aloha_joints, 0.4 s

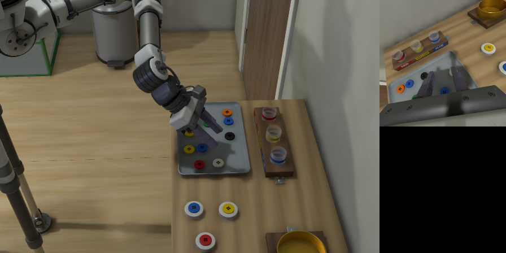R joints -15 95 95 125 133 71 -80, 632 -391 75, 55 -45 -71, -64 -77 0, 41. Torso joints 566. Base. Camera 238 -1142 975, 28 64 -72, 92 -40 0
[-0.260, 1.651, 1.652, 2.175, 2.329, 1.246, -1.399, 0.37, 0.566, 0.000, 0.000, 0.000]

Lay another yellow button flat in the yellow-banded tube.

[-0.310, 1.623, 1.707, 2.354, 2.409, 1.323, -1.510, 0.37, 0.564, 0.000, 0.000, 0.000]
